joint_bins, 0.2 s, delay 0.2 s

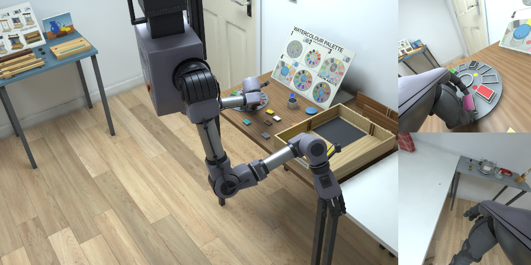R joints 1 13 107 -11 -97 96, 439 -401 128, 25 23 -94, -2 -97 -24, 96, tips 15 -12 123, 26 105 124, 5 106 125, -16 106 122, -40 102 103. L joints 3 0 81 -39 -80 112, 443 385 26, 26 4 -96, 19 -98 1, 19, tips 15 -22 124, 22 -68 125, 5 -45 64, -12 -42 57, -28 -39 52. Torso joints 634. Base. Camera -222 -1359 1307, 17 77 -61, 96 -28 -8

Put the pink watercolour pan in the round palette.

128 128 128 128 128 128 255 128 128 128 128 128 128 128 128 128 128 128 128 128 128 128 128 128 127 128 128 128 56 128 130 128 128 126 128 128 128 128 128 128 128 128 128 128 128 128 128 128
